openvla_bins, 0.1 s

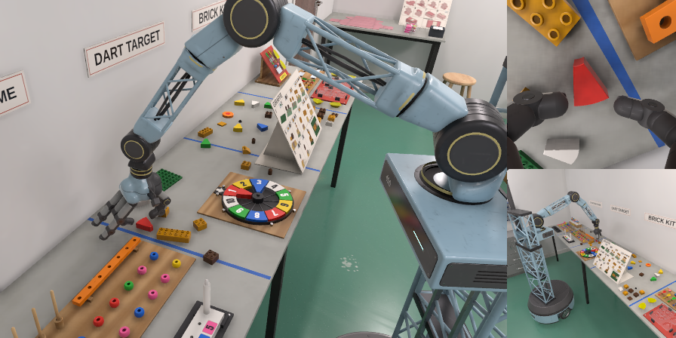R -340 154 1242, -15 81 56, -82 22 -53, 47, tips 0 -36 158, 30 122 159, 0 34 160, -30 125 157. Base. Camera 826, 6 -85 -53

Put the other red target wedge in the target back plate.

128 128 128 128 128 128 78 128 128 128 128 128 128 128 128 128 128 128 128 128 128 128
